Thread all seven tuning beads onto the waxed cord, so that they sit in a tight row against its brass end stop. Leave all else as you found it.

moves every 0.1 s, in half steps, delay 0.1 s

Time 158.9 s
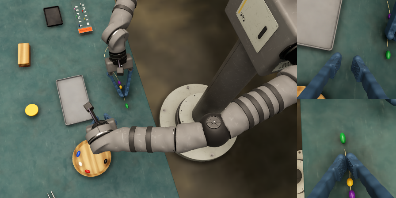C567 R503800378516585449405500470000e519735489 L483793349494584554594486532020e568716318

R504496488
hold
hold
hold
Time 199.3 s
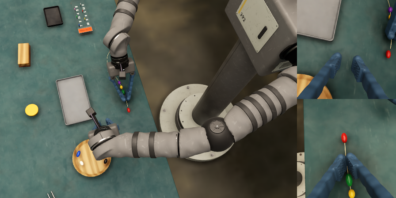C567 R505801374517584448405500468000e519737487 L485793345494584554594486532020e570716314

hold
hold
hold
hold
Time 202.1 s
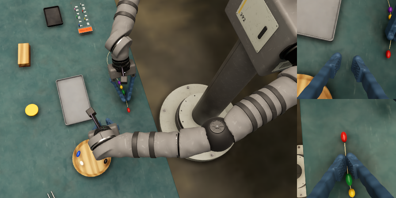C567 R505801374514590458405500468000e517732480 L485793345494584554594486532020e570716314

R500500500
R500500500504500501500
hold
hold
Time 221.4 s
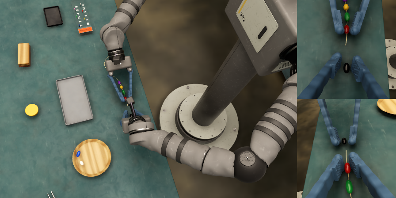C567 R506798371526550417405500470010e531756497 L511800359489582556598500519019e589714293

R500500500500500500497
R500500500500500500497
R500500500500500500497
R500500500500500500497 L500498500
R500500500500500500497
R500500500500500500497
R500500500500500500497
R500500500500500500497 L497498504502500500500
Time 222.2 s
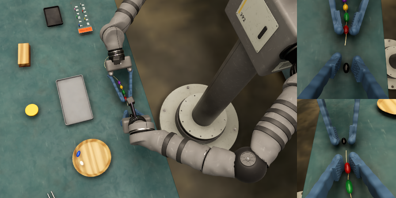C567 R506798371526550417405500470010e531756497 L511800359489582556598500519019e589714293

R500500500500500500497 L495492507506498501500
R500500500500500500497 L493492515510496502500
R500498500500500500497 L490494523516494503500
L489500531519492505500
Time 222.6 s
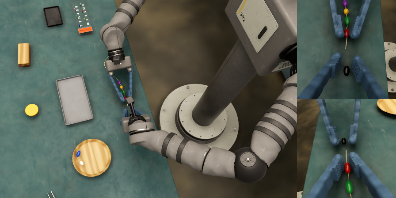C567 R506798371526550417405500470010e531756497 L510799361487579560598500521019e590716292

L487504532521492505500
R500500500500500500497 L487506530519492505500
L488506524515494505500
R500500500500500500497 L493504517512496502500
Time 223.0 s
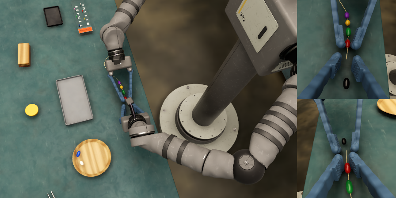C567 R506798371526550417405500470010e531756497 L508800366483571568597500525019e591722293

R500500500500500500497
R500500500500500500497
R500500500500500500497
R500500500500500500497 L498500500500500502480
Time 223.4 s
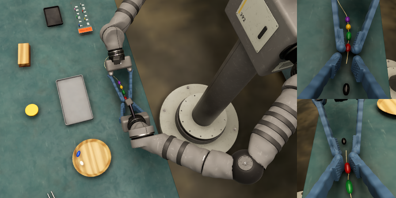C567 R506798371526550417405500470010e531756497 L507800367482569570597500526019e591723293

R500500500500500500497
R500500500500500500497
R500500500500500500497
R500500500500500500497
R500500500500500500497
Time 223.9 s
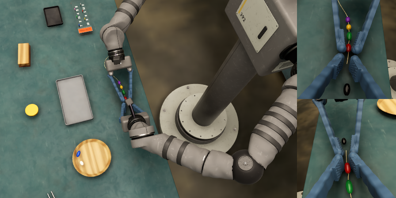C567 R506798371526550417405500470010e531756497 L507800367481569569597500526000e591724293

R500500500500500500497
R500500500500500500497
R500500500500500500497
R500500500500500500497
R500500500500500500497
R500500500500500500497
R500502500500500500497 L502500498500498500500
R500502502500500500497 L505498495500496500500
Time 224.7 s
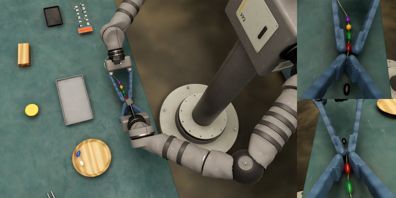C567 R506798371526550417405500470010e531756497 L507800367481569569597500526000e591724293

R499504504500500500497 L506498491500494500500
L506496487500494498500
R499504504500500500497 L506496487500494500500
R499504504 L506496487500494500500
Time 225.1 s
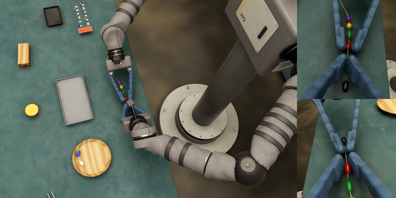C567 R506798372526550417405500470010e531756497 L508800366479569569596500529000e593723292

R499504506500500500497 L506496487500494500500
R499504506500500500497 L506496487500494500500e512488490
R499504504500500500512 L506496491500494500500
R500502502
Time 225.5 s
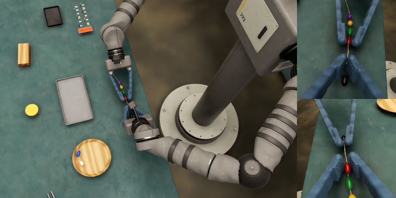C567 R506799372526550417405500470010e531756497 L509799363477569568595500532000e596721289

hold
hold
hold
hold
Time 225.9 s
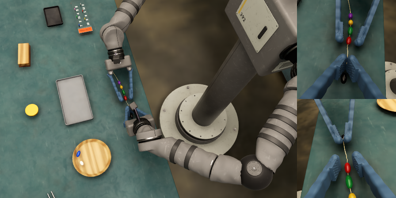C567 R506799373526550417405500470022e532756498 L509799363476570568594500534000e596721289

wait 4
R500500498
R503502492502498500500
R506502487
R507502481504496501500
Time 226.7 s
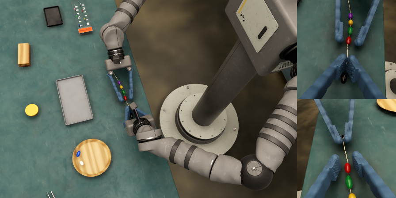C567 R506799372527550418405500469022e531756497 L509799363476570568594500534000e596721289

R507504479504496503500
R507504479504496503500
R507504485504498503500
R506504487502498500500
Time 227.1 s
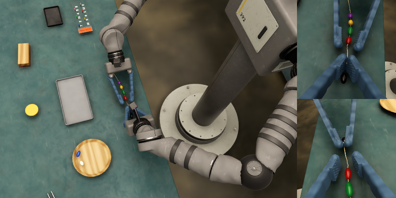C567 R507799370528552419406500467022e530755494 L509799363476570568594500534000e596721289

R504504490500500500478
R503504492500500500500
hold
hold
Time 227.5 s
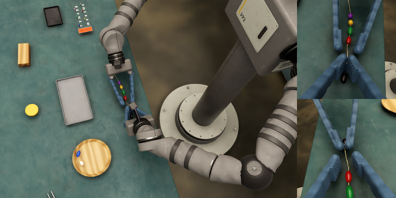C567 R507799369529553420406500466022e529755493 L509799363476570568594500534000e596721289

hold
hold
L500500500
hold
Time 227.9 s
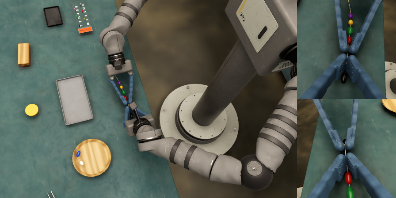C567 R508800368529553420406500466000e529755493 L509799363476570568594500534000e596721289

hold
hold
L500500500500500500512
hold
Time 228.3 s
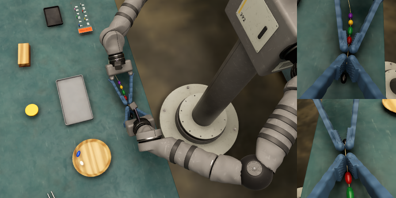C567 R508800368528553420406500466000e530755493 L509799363476570568594500534000e596721289

hold
hold
hold
hold
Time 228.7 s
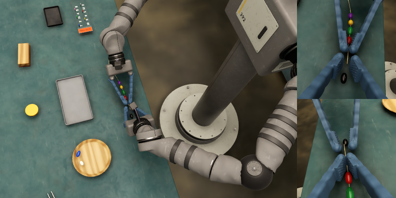C567 R508800368528553420406500466000e530755493 L509799363476570568594500534012e596721289

hold
hold
hold
hold
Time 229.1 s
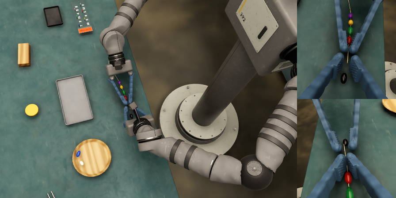C567 R508800368528553420406500466000e530755493 L509799363476570568594500534012e596721289

L500496498
L501488492
R500502500504500501500 L500476488500500500508
R500502498510500504500 L496466487
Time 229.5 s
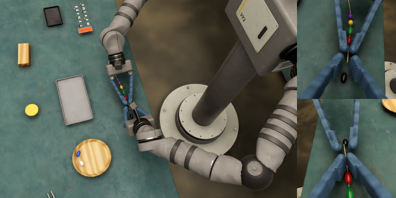C567 R508800368528553420406500466000e529755493 L509798362476570568594500534012e597720288

R500504498519500507500 L481462477498502498500
R501504496527500510500 L460464457495502493500
R501504496535500512500 L441476438490502486500
R503504496539502512500 L433488426485502481500
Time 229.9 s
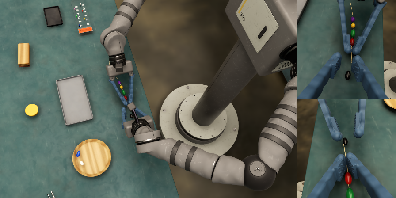C567 R508800368526563426406500466000e525749490 L506792357478571567594499533020e594716290

R503504496538502514500 L430502422480502476500
R503502496538502514500 L428508419478502476500
R500502498534500514500 L435512429479502478500
R498500498529500511500 L448510443482502483500
